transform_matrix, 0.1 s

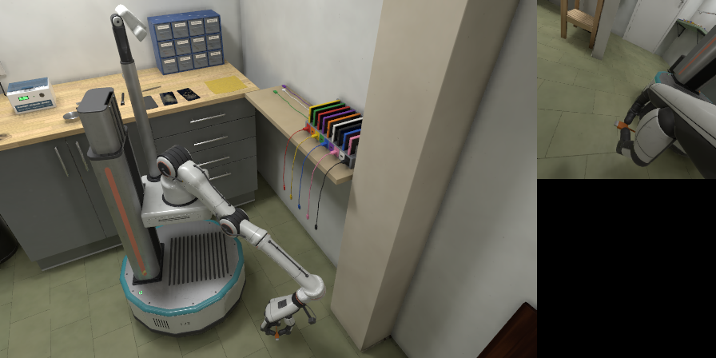R 399 -506 286, -8 -13 -99, -98 17 6, 1, tips 25 50 155, 26 82 157, 9 64 89, -14 61 79, -31 59 72. Base. Camera 241 -1273 1728, 13 78 -61, 98 -18 -1
matrix: -0.160 -0.984 -0.080 0.399 -0.978 0.169 -0.125 -0.506 0.137 0.058 -0.989 0.286; gripper: 0.001; thumb: 0.025 0.050 0.155; index: 0.026 0.082 0.157; middle: 0.009 0.064 0.089; ring: -0.014 0.061 0.079; little: -0.031 0.059 0.072
base: 0.000 0.000 0.000

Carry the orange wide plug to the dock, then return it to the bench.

matrix: -0.158 -0.985 -0.074 0.399 -0.978 0.166 -0.129 -0.506 0.139 0.052 -0.989 0.308; gripper: 0.000; thumb: 0.026 0.060 0.151; index: 0.028 0.073 0.153; little: -0.030 0.059 0.073
